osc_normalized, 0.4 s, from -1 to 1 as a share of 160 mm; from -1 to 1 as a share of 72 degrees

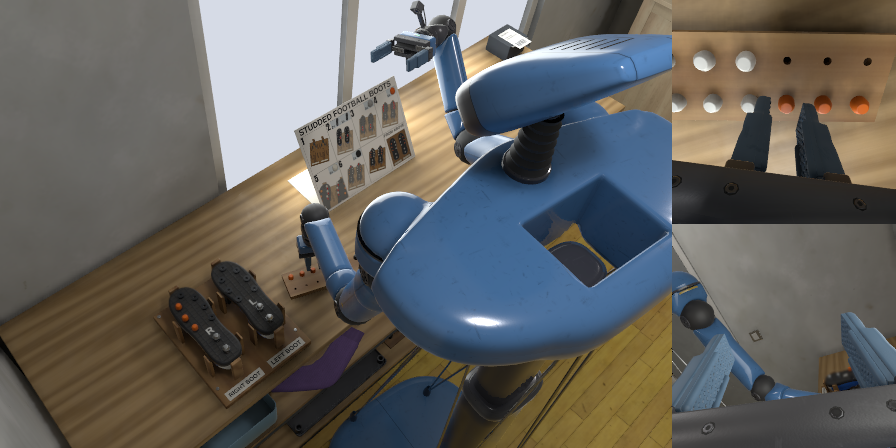R 565 -167 1445, -26 96 13, 93 29 -24, 94. L 505 92 854, 0 0 -100, 39 92 0, 25. Base. Camera -356 684 2388, 49 -38 -79, -57 -82 4

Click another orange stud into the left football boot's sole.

[0.000, 0.000, 0.000, 0.000, 0.000, 0.000, -1.00, 0.005, 0.001, -0.045, 0.004, 0.001, 0.001, 0.47, 0.000, 0.000, 0.000]
